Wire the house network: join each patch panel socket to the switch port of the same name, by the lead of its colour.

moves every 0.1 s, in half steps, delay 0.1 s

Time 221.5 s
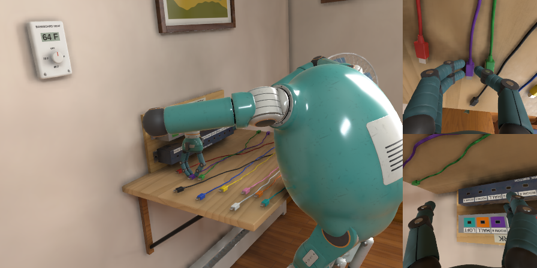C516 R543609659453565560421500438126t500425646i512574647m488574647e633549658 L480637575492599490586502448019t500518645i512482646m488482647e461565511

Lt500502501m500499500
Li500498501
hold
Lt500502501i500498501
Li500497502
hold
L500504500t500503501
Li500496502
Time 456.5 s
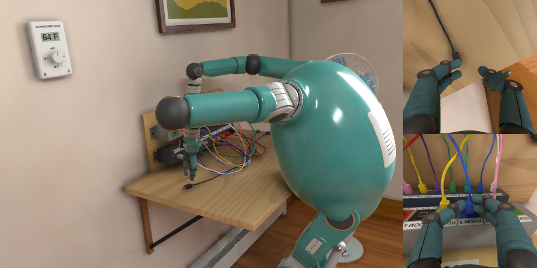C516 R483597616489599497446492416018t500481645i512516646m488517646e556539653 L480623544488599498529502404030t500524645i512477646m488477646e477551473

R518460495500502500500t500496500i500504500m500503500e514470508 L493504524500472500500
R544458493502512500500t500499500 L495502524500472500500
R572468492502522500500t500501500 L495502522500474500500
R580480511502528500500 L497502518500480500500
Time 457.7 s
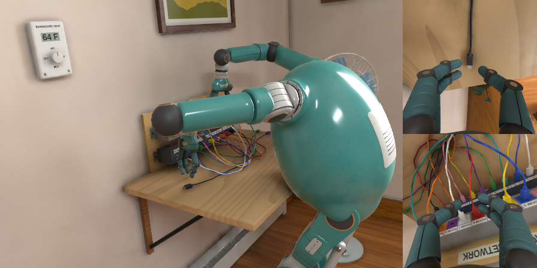C516 R516585638490599506413495450029t500476645i512522646m488522646e588529675 L478625552489599495556502417030t500524645i512477646m488477646e473556482

R548494568504526498500e561490520
R548494566502526498500
R548492566502526498500
R548492568502526498500 L500498500
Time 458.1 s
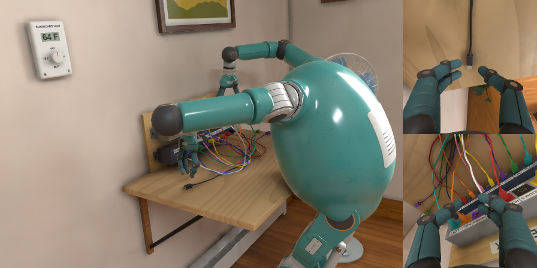C516 R527584653493599509405496468029t500476645i512522646m488522646e601528679 L478625552489599495556502417030t500524645i512477646m488477646e473556482

R546494564502526498500
R536496551502520498500
R525496537502514498500
R513498520
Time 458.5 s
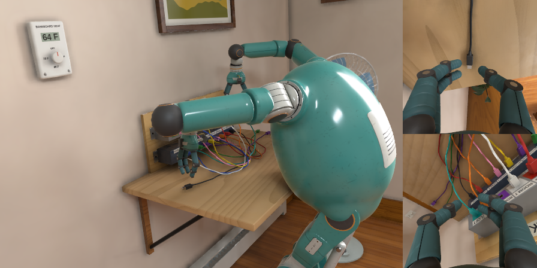C516 R536583666496599511401498484029t500476645i512522646m488522646e611528681 L478624552489599495556502417030t500524645i512477646m488477646e473556482

hold
hold
hold
R500500500
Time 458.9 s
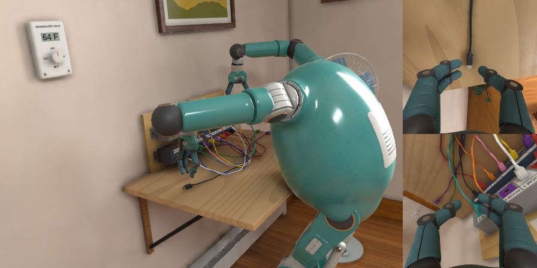C516 R537582667497599512401498486029t500476645i512522646m488522646e611528681 L478624552489599495556502417030t500524645i512477646m488477646e473556482

L500510500
L500528502t500495499i500504499m500504499
L500540502500498500500t500497500i500503500m500503500
L500544502t500497499
L502540500t500491497i500507498m500507498
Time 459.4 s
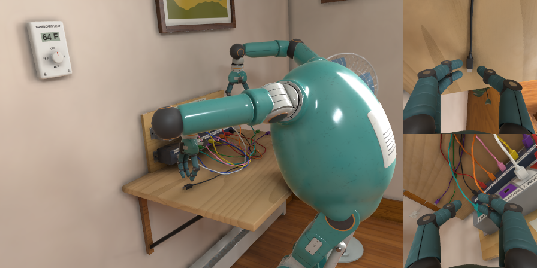C516 R537582667497599512401498486029t500476645i512522646m488522646e611528681 L478631552489599494557501418024t500521645i512480646m488480646e473560483

L502534500t500499500i500501500m500501500
L500522500t500494499i500505499m500505499e500504504
L500510500t500504502i500498501m500498501
Li500498501
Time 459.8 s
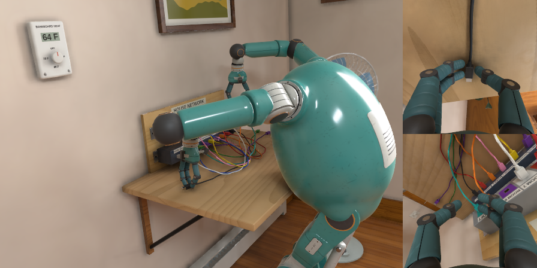C516 R537582667496599512401498486029t500476645i512522646m488522646e611528681 L478637552489599494556502417015t500516644i512484645m488483645e473562483

hold
Li500497501
Lt500502501
Li500496502
Lt500502501
Lt500502501
Lt500496500i500504500m500504500
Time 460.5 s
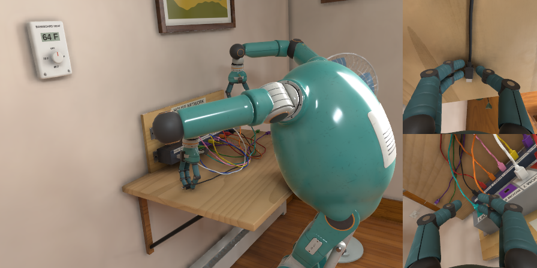C516 R537582667497599512401498486029t500476645i512522646m488522646e611528681 L478637552489599495556502417021t500520645i512482646m488481646e473562483

L498502502t500495500
L498500504t500495500i500505500m500504500
Lt500495500i500505500m500504500
Lt500495500i500504500m500504500
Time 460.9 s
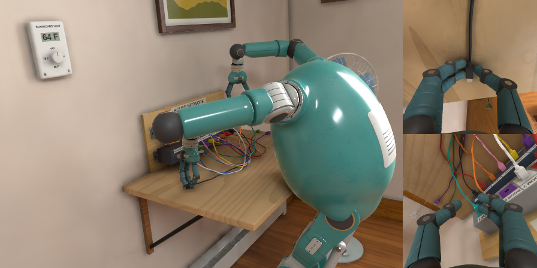C516 R537583667497599512401498486029t500476645i512522646m488522646e611528681 L478636553489599495556502418012t500515646i512486647m488485646e473562484

Lt500500499i500505500m500499500
Lt500496498i500503499m500503499
Lt500489495i500507497m500508497
Lt500485494i500509496m500511496
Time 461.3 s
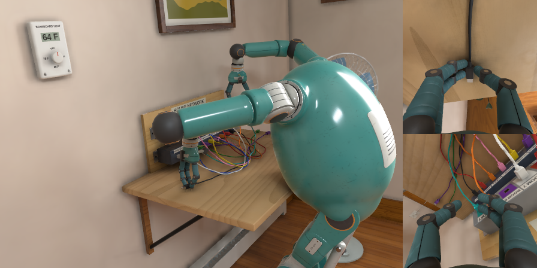C516 R537582667497599512401498486029t500476645i512522646m488522646e611528681 L478636553489599495556502418010t500514645i512488647m488486647e473562484

Lt500488496i500507497m500509497
Li500508497
hold
Lt500489495
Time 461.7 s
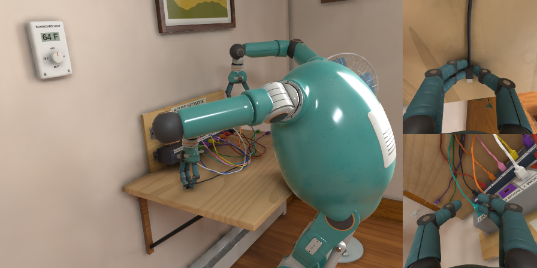C516 R537582667497599512401498486029t500476645i512522646m488522646e611528681 L478636553489599495556502417009t500513645i512488646m488486647e473562484

hold
hold
L502482500
L506462498
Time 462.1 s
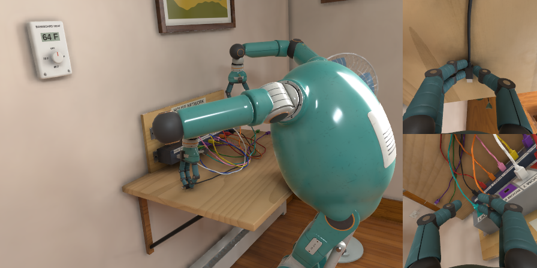C516 R537582667497599512401498486029t500476645i512522646m488522646e611528681 L478635553489599495556502417009t500513645i512488646m488485647e473561484

L524454493500504500500
L542458489500508500500
L544470489500508500500
L534482491500506500500
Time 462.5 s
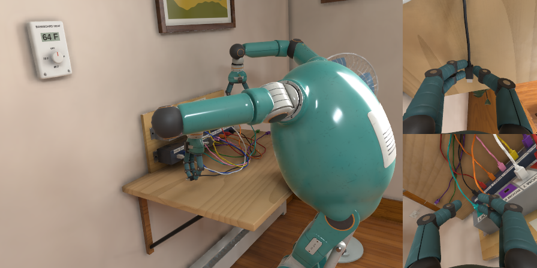C516 R537582667497599512401498486029t500476645i512522646m488522646e611528681 L485626551488599495553502415009t500513645i512488646m488485647e473557482

L520492495
hold
hold
L500502500
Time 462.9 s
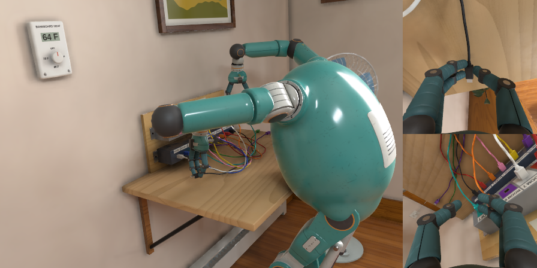C516 R537582667497599512401498486029t500476645i512522646m488522646e611528681 L488625550489599495552502414009t500513645i512488646m488485647e473557482

hold
B499499500
B491496497
B477490491
B464485486
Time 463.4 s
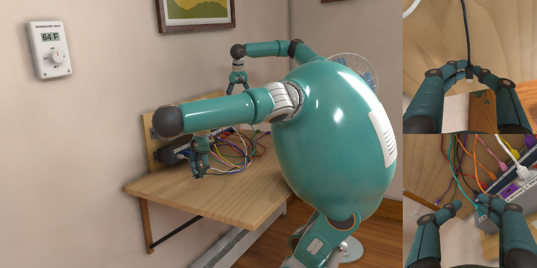C516 R541583667497599512401499487029t500476645i512522646m488522646e617528680 L491626551489599495551501414009t500513645i512488646m488485647e477557482

B458482484
B461483485
B473488489
B488495495
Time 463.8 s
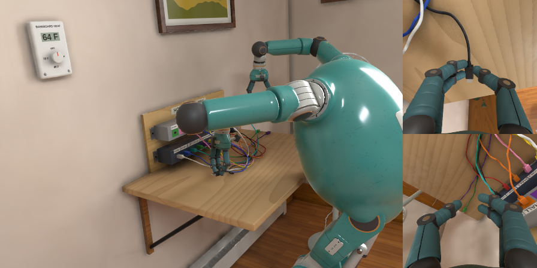C516 R566582665497599512400498491029t500476645i512522646m488522646e640528675 L510625551488599496547502412009t500513645i512488646m488485647e491557484

hold
hold
L498500500
hold
